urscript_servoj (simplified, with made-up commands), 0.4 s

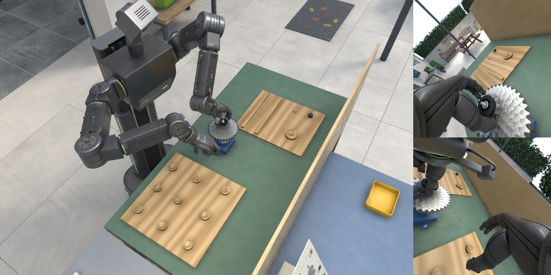R joints 100 47 -91 112 -98 60 -151, 513 -92 212, 0 0 -100, 76 65 0, 60, tips 12 3 105, 20 76 105, 5 76 105, -8 34 55, -18 33 50. L joints 137 -1 -138 106 122 -80 158, 438 96 176, 0 2 -100, -7 -100 -2, 48, tips 12 -8 105, 20 -69 105, 5 -69 105, -8 -34 55, -18 -33 50. Torso joints 717. Base. Camera 1067 -626 1259, -45 44 -78, 74 67 -4
right: servoj([1.7487, 0.8213, -1.5841, 1.9557, -1.7079, 1.0533, -2.6381])
right: rq_move(66)
right: set_thumb([0.012, 0.003, 0.105])
right: set_index([0.020, 0.076, 0.105])
right: set_middle([0.005, 0.076, 0.105])
right: set_ring([-0.008, 0.034, 0.055])
right: set_little([-0.018, 0.033, 0.050])
left: servoj([2.3966, -0.0126, -2.4152, 1.8519, 2.1326, -1.4002, 2.7496])
left: rq_move(103)
left: set_thumb([0.012, -0.008, 0.105])
left: set_index([0.020, -0.069, 0.105])
left: set_middle([0.005, -0.069, 0.105])
left: set_ring([-0.008, -0.034, 0.055])
left: set_little([-0.018, -0.033, 0.050])
set_torso([0.717])
set_base([0.000, 0.000, 0.0000])

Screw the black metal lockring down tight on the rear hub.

right: rq_move(67)
right: set_thumb([0.013, 0.004, 0.105])
right: set_little([-0.018, 0.033, 0.049])
left: servoj([2.3959, -0.0129, -2.4154, 1.8500, 2.1349, -1.4005, 2.7479])
left: rq_move(135)
left: set_thumb([0.012, -0.013, 0.105])
left: set_index([0.020, -0.064, 0.105])
left: set_middle([0.005, -0.064, 0.105])
left: set_little([-0.018, -0.033, 0.049])
set_base([0.000, 0.000, -0.0001])
